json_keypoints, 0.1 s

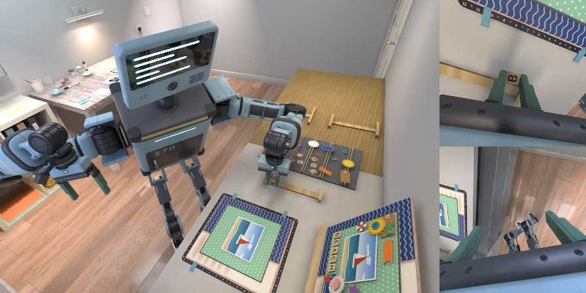R 302 -338 246, 21 13 -97, -48 -85 -22, 110. L 444 279 79, 0 0 -100, -75 -66 0, 23. Base. Camera 958 -168 819, -71 32 -63, 46 89 -7
{"right": {"points": [276.1, -353.3, 361.8, 333.1, -283.1, 259.6, 270.5, -393.5, 231.5]}, "left": {"points": [443.3, 278.5, 199.0, 427.3, 264.6, 78.9, 459.8, 293.5, 79.1]}, "base": [0.0, 0.0, 0.000]}

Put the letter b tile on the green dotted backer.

{"right": {"points": [276.3, -353.6, 362.0, 333.4, -283.2, 260.0, 270.8, -393.6, 231.7]}, "left": {"points": [438.6, 217.7, 195.0, 424.3, 206.4, 74.9, 453.5, 230.1, 75.0]}, "base": [0.0, -0.1, 0.000]}
